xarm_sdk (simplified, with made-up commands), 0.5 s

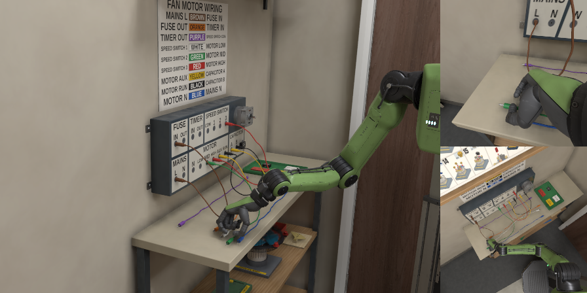R 560 -380 18, 44 23 -87, 41 -91 -4, 8, tips 18 31 106, 18 63 107, 6 43 74, -10 40 66. Base. Camera 1308 675 647, -54 -80 -25, -83 55 2
arm.set_servo_cartesian([560.0, -379.8, 18.2, -177.5, -29.5, 23.1])
arm.set_gripper_position(69)
arm.move_thumb(17.6, 30.5, 106.0)
arm.move_index(17.8, 63.5, 107.5)
arm.move_middle(5.8, 43.2, 74.1)
arm.move_ring(-9.9, 40.0, 66.0)
base.move(0.0, 0.0, 0.0)

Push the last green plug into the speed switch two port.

arm.set_servo_cartesian([560.0, -379.8, -8.6, -176.4, -29.3, 22.7])
arm.set_gripper_position(6)
arm.move_thumb(18.7, 36.3, 103.7)
arm.move_index(19.0, 57.7, 104.9)
arm.move_middle(6.6, 43.0, 71.0)
arm.move_ring(-9.8, 40.0, 62.4)
